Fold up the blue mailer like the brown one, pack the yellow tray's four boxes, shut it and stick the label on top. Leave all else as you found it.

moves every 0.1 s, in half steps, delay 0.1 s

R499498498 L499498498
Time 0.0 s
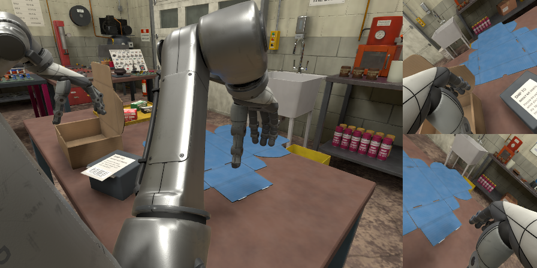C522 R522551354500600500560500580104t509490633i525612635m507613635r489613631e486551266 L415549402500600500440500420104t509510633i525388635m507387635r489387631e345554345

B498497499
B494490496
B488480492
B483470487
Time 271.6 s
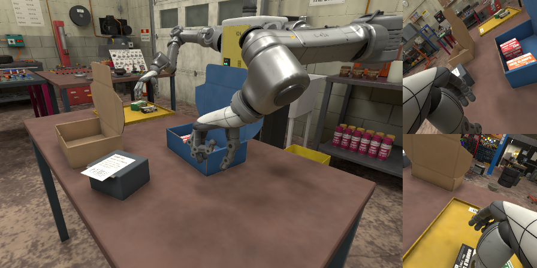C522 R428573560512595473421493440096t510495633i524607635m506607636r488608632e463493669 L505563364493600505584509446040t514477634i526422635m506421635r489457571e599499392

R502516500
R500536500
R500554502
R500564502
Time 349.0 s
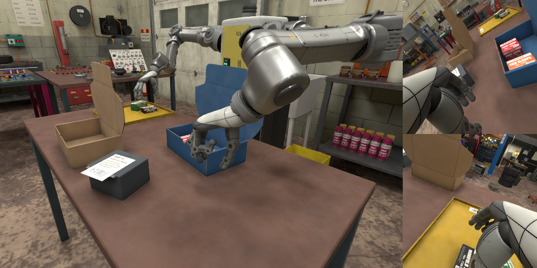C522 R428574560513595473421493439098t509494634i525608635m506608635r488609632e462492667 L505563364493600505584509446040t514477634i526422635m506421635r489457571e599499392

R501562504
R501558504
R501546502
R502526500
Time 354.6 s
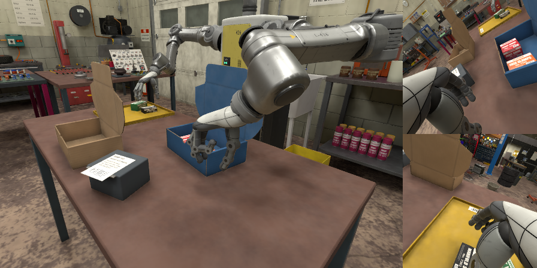C522 R428575560512595473420493440097t509495634i525608635m506608635r488608632e462491668 L505563364493600505584509446040t514477634i526422635m506421635r489457571e599498392

R499564506
R499560504
R501546502
R501524502
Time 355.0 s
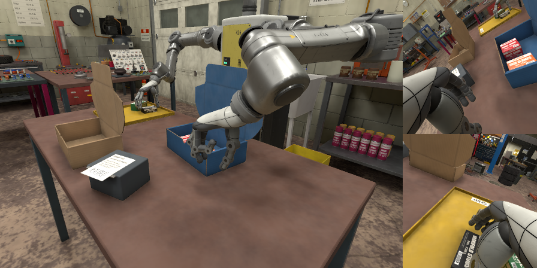C522 R427587561512595473420493440097t509495634i525608635m506608635r488608632e461501667 L505563364493600505584509446040t514477634i526422635m506421635r489457571e599498392

hold
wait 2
Rt501504500i500496500m500496500r500497500
Rt501505500i500494500m500494500r500496500
Rt501505500r500496500
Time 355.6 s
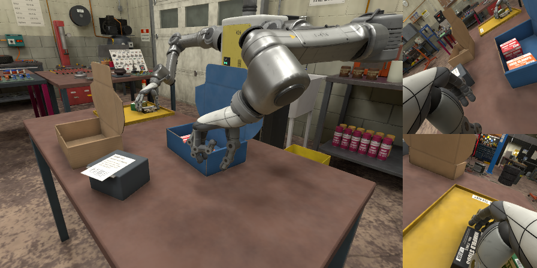C522 R427589561512595473420493440096t510495634i525607635m506607635r488608632e461504667 L505563364493600505584509446040t514477634i526422635m506421635r489457571e599498392

Rt501505500i500495500m500494500r500496500
Rt501505500i500494500m500495500r500496500
Rt501505500i500494500m501495500r500496500
Rt501505500i500494500m501495500r500496500
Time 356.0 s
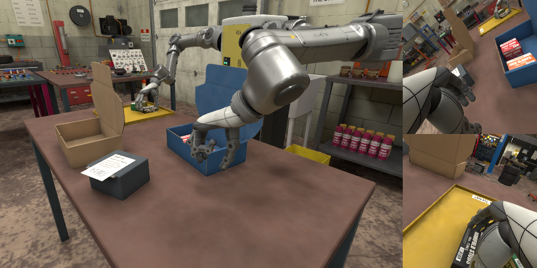C522 R427589561512595473420493440081t511502634i524599635m506599635r489602632e461504667 L505563364493600505584509446040t514477634i526422635m506421635r489457571e599498392

Rt500501500i500499500m500495500r500496500
Rt500504500i500498500m500499500r500494500
Rt501510500i500495500m500499500r500493500
Rt501516500i500492500m500498500
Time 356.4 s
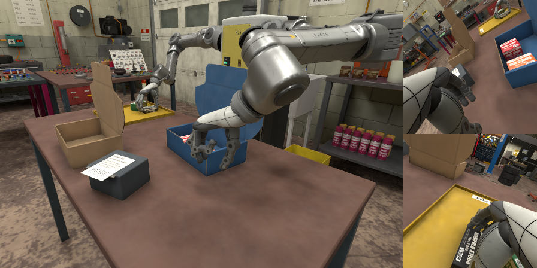C522 R427589561512595473420493440078t511503633i525597635m507596635r489596631e461504667 L505563364493600505584509446040t514477634i526422635m506421635r489457571e599498392

Rt501517500i500491500m500496500r500499500
Rt501518500i500490500m500495500r500498500
Rt501518500m500495500
R502480500t501517500
R502450500t501517500
R505416495500498500500t501517500
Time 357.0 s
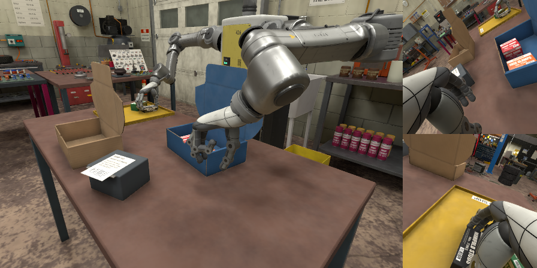C522 R428587561512595473420493440075t511505634i525596635m507596635r489596631e461503667 L505563364493600505584509446040t514477634i526422635m506421635r489457571e599498392

R515394483500494500500t501517500
R532406454500484500500t501517500
R554446419500470500500t501517500e454492462
R566478395500458500500t501517500
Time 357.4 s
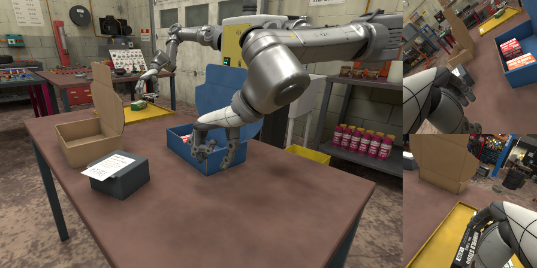C522 R432568554514595474425493434075t511505634i525596635m507596635r489596631e461490666 L506563364493600505584509446040t514477634i526422635m506421635r489457571e599498392

R570490388500454500500t501517500
R573492389498454500500t501517500
R575492389498454500500t501517500
R575490389498454500500t501517500
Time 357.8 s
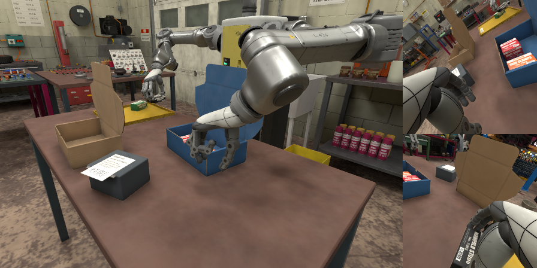C522 R447567531522595480451493413075t511505634i525596635m507596635r489596631e445497652 L505563364493600505584508446040t514477634i526422635m506421635r489457571e599498392

R574490387500456500500t501517500e424512367
R572492386500456500500t501517500i499490501e432504359
R572492386498456500500t501517500e444490348
R573490389498456500500t501517499i499490500e456480347
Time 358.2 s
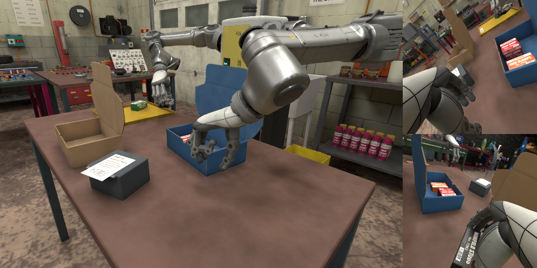C522 R463566507528595489482494402075t511505634i525596635m507596635r489596631e429501625 L505563364493600505584508446040t514477634i526422635m506421635r489457571e599498392

R573490391498456501500t501517500e469470336
R573492389498456501500t501517500
R573490389498456500500t501517500
R572488388498456500500t501517499i499491500
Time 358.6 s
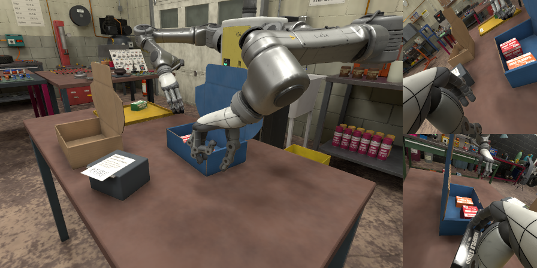C522 R478565483530595498515494401075t511505634i525595635m507596635r489596631e423495590 L505563364493600505584508446040t514477634i526422635m506421635r489457571e599499393

R569490390498456500500t501517499
R567494389498458501500t501517499e550466343
R570496388498458501500t501517500e547550370
R564522411498464500500t501517500e542594397
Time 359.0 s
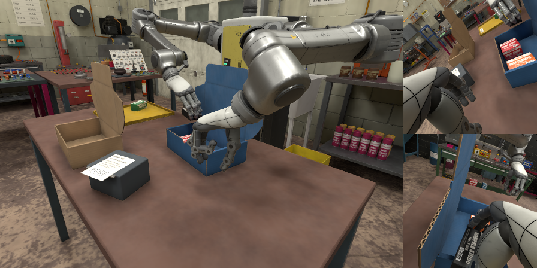C522 R493564460528596508546494411075t511505633i525595635m507596635r489596632e430481554 L506563363493600505584509446040t514477634i526422635m506421635r489457571e599498393

R544570449499480498500t501517500e536596431
R522600479498494500500t501517500e527586459
R509596498t501517500e518568480
R503574505t501517500e510550494
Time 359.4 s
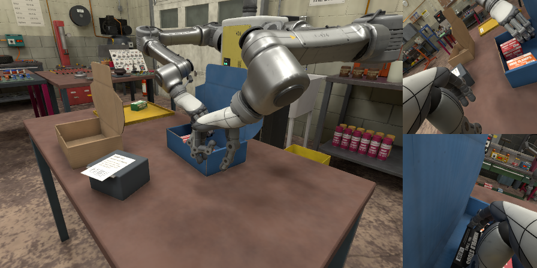C522 R501579449528595512558494419075t511505634i525595635m507596635r489596632e438499538 L505563364493600505584509446040t514477634i526422635m506421635r489457571e599498393

R500552506t501517500e507540498
R499528504t501517500e504524499
R500510502t501517500
Rt501517500
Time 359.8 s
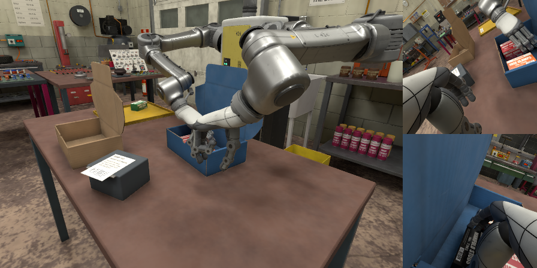C522 R501589449528595512557493418075t511505634i525595635m507596635r489596632e439507537 L505563364493600505584509446040t514477634i526422635m506421635r489457571e599498393

Rt501517499
Rt501517499
R501498504t500510500i500495500m500497500r500499500
Rt500501500i500499500m500499500r500499500
Rt500499500i500501500m500501500r500501500
hold
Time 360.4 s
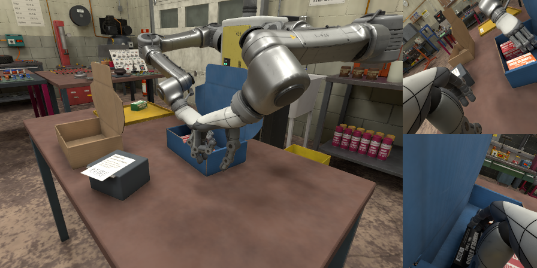C522 R501589449528595511557493418077t511503633i525596635m507596635r489596632e439507537 L505563364493600505584509446040t514477634i526422635m506421635r489457571e599498393

Rt500500501i500501500m500502500r500502500
Rt500499500i500501500r500502500
Rt500498500i500503500m500503500r500503500
hold
